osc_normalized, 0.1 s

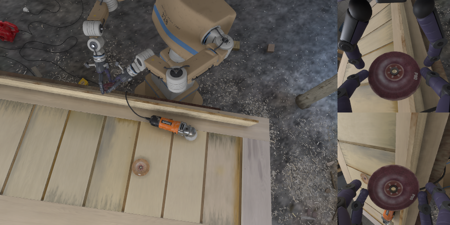R 541 12 1004, 21 53 -82, -62 -58 -53, 116, tips 0 -67 146, 0 66 146. L 524 30 1007, 74 -22 -63, -62 -58 -52, 93, tips 0 56 146, 0 -53 146. Camera 747 646 2216, -30 -24 -93, -79 60 10

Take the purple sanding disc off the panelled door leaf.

[0.000, 0.000, 0.000, 0.000, 0.000, 0.000, -0.67, 0.000, 0.000, 0.000, 0.000, 0.000, 0.000, 0.000, 0.000, 0.000, 0.000, 0.000, 0.000, -0.23, 0.000, 0.000, 0.000, 0.000, 0.000, 0.000]
